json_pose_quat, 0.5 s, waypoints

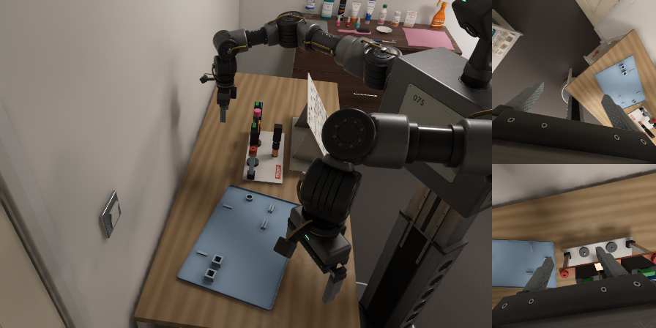R 363 -707 1066, 0 0 -100, -53 -85 0, 80. L 608 177 1338, 0 0 -100, 0 -100 0, 110. Base. Camera 929 482 1952, -37 -65 -66, -89 46 5
{"right": {"position": [0.363, -0.707, 1.066], "rotation": [0.001, -0.962, 0.275, 0.001], "gripper": 0.080}, "left": {"position": [0.608, 0.177, 1.338], "rotation": [0.000, -1.000, 0.000, 0.000], "gripper": 0.110}, "base": [0.000, 0.000, 0.000]}

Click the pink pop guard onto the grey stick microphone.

{"done": true}
